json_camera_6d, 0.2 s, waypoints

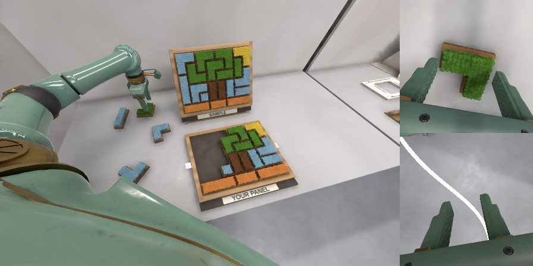R 492 306 202, 1 58 82, 67 -60 42, 36. L -254 -144 644, 1 58 81, 7 81 -58, 71. Base. Head 26 54. Camera 486, 0 -58 -81
{"right": {"position": [0.492, 0.306, 0.202], "rotation": [-0.739, -0.547, 0.393, 0.674, -0.605, 0.425], "gripper": 0.036}, "left": {"position": [-0.254, -0.144, 0.644], "rotation": [0.997, -0.061, 0.036, 0.071, 0.810, -0.583], "gripper": 0.071}, "base": [0.000, 0.000, 0.000], "head": [0.449, 0.950]}

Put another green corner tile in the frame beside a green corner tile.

{"right": {"position": [0.493, 0.307, 0.202], "rotation": [-0.747, -0.540, 0.388, 0.665, -0.611, 0.429], "gripper": 0.036}, "left": {"position": [-0.254, -0.144, 0.644], "rotation": [0.998, -0.060, 0.036, 0.070, 0.811, -0.581], "gripper": 0.090}, "base": [0.000, 0.000, 0.000], "head": [0.449, 0.950]}
